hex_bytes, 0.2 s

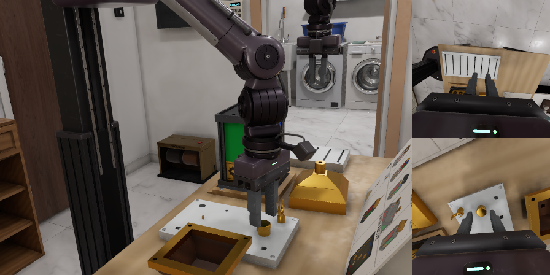R 86 343 612, 0 100 0, -69 0 -73, 40. L 309 169 1054, 0 100 0, 88 0 -47, 18. Base. Camera 376, -2 29 96, 100 6 0

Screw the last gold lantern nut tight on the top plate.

80B8018D4800800800A3F800800800800800800D69800800800
